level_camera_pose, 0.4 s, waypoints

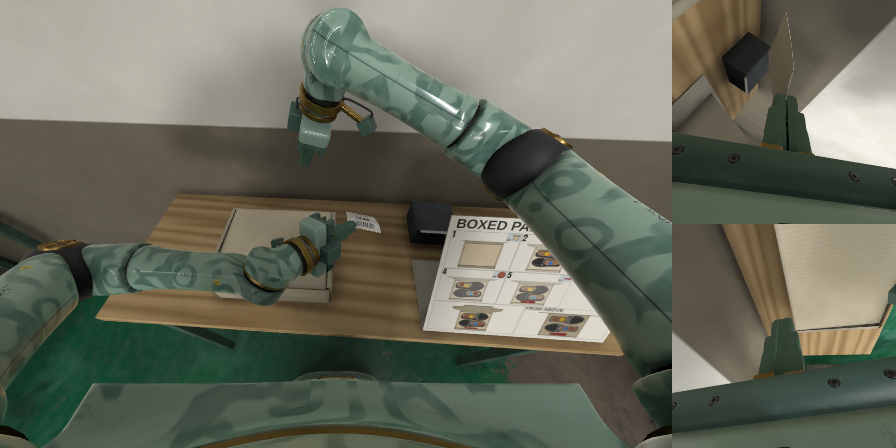R -64 296 387, -29 94 16, -3 16 -99, 0. L 30 397 286, 68 31 67, 2 -91 41, 0. Base. Head 0 53. Camera 1377, 0 80 60, 100 0 0
R484574347471594516497516401000 L507599321568531567502409541000 B500500500 E500500

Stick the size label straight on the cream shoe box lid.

L470598318567540562502415552000
